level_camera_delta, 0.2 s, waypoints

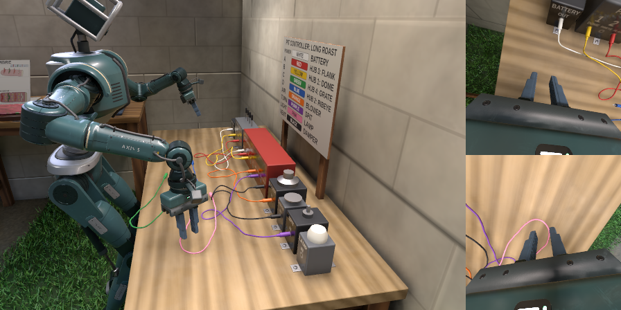R -109 509 675, 8 99 -7, -73 1 -68, 26. L -173 448 1568, 41 91 6, 17 -1 -99, 26. Base. Camera 579, 0 40 92, 100 -1 0

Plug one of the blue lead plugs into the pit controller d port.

R493481536498479498500 L500500500 B500500500
